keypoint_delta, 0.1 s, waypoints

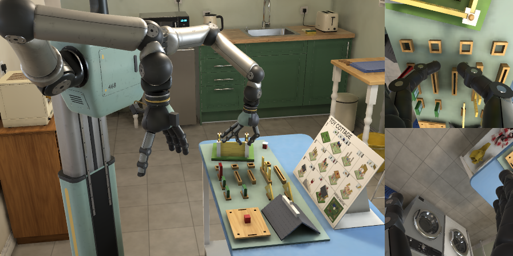R -92 480 948, 0 100 0, 57 0 82, 126, tips 0 -75 145, 23 74 147, 0 74 147, -23 74 147. L 214 792 1702, -12 99 -1, 99 12 2, 22, tips 0 20 145, 23 -102 130, 0 -19 146, -23 -99 132. Base. Camera 1722, -1 39 92, 100 3 0

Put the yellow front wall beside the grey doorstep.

R499500500501499500501499500 L537499447503501500495500503t500500500i500500500m500500500r500497496 B500499500
